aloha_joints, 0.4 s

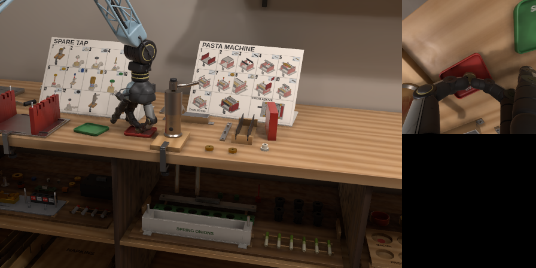R joints 26 47 0 97 3 35 -88, 697 -292 17, 3 3 -100, 50 86 4, 2, tips 0 -12 157, 30 113 166, 0 13 160, -30 105 171. Torso joints 557. Camera -794 -851 600, 91 21 -35, 23 -97 3
[0.448, 0.823, 0.006, 1.701, 0.057, 0.607, -1.535, 0.02, 0.000, -0.012, 0.157, 0.030, 0.113, 0.166, 0.000, 0.013, 0.160, -0.030, 0.105, 0.171, 0.557]

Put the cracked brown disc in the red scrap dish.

[0.449, 0.824, 0.008, 1.700, 0.055, 0.607, -1.538, 0.03, 0.000, -0.013, 0.157, 0.030, 0.113, 0.167, 0.000, 0.014, 0.160, -0.030, 0.105, 0.171, 0.557]
